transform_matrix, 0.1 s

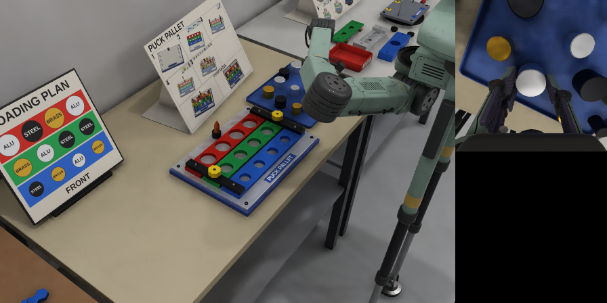R 523 13 37, 0 0 -100, 54 -84 0, 44. Base. Camera -58 1260 985, 45 -61 -66, -80 -60 1
matrix: 0.842 0.540 0.000 0.523 0.540 -0.842 -0.003 0.013 -0.002 0.003 -1.000 0.037; gripper: 0.044
base: 0.000 0.000 0.000

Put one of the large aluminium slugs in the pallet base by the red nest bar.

matrix: 0.842 0.540 0.000 0.522 0.540 -0.842 -0.003 0.014 -0.002 0.002 -1.000 0.052; gripper: 0.035
